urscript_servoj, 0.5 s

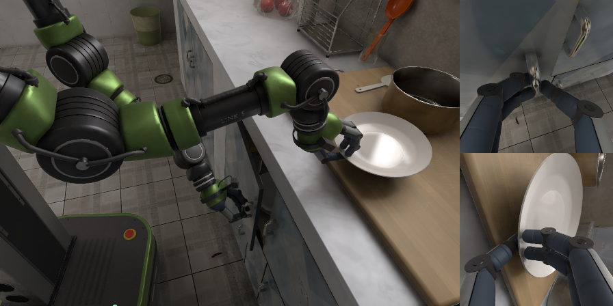R joints -16 33 69 -1 -85 4, 782 -33 499, 81 17 -56, 55 12 83, 0, tips 0 -23 149, 12 -7 133, -12 -8 133. L joints -21 10 47 74 -28 25, 572 12 201, 70 -3 -71, -12 -99 -8, 0, tips 0 11 145, 12 -5 146, -12 -8 146. Torso joints 593. Camera 488 -463 924, 6 70 -71, 100 -5 3
servoj([-0.2774, 0.5696, 1.2018, -0.0197, -1.4913, 0.0680]) # right
rq_move(255) # right
set_thumb([0.000, -0.023, 0.149]) # right
set_index([0.012, -0.007, 0.133]) # right
set_middle([-0.012, -0.008, 0.133]) # right
servoj([-0.3706, 0.1666, 0.8208, 1.2957, -0.4813, 0.4387]) # left
rq_move(255) # left
set_thumb([0.000, 0.011, 0.145]) # left
set_index([0.012, -0.005, 0.146]) # left
set_middle([-0.012, -0.008, 0.146]) # left
set_torso([0.593])

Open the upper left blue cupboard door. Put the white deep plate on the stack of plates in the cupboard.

servoj([-0.3193, 0.3506, 1.5821, -0.0117, -1.6174, 0.0432]) # right
set_thumb([0.000, -0.008, 0.145]) # right
set_index([0.012, -0.020, 0.121]) # right
set_middle([-0.012, -0.021, 0.121]) # right
servoj([-0.2813, -0.1821, 1.2099, 1.1733, -0.8480, 0.2895]) # left
set_thumb([0.000, -0.017, 0.128]) # left
set_index([0.012, 0.013, 0.135]) # left
set_middle([-0.012, 0.013, 0.135]) # left
